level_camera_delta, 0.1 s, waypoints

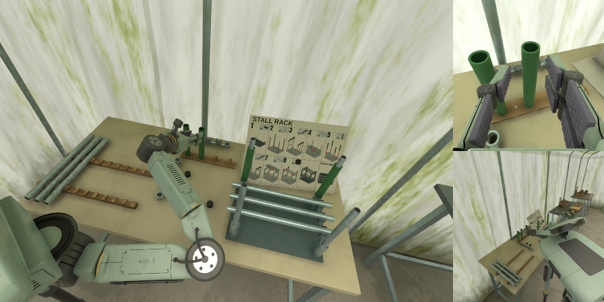R -85 594 691, 45 41 79, 87 -1 -49, 43. Base. Camera 781, 6 70 72, 100 -9 0

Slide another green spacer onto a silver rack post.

R519516531500501500500 B500500500
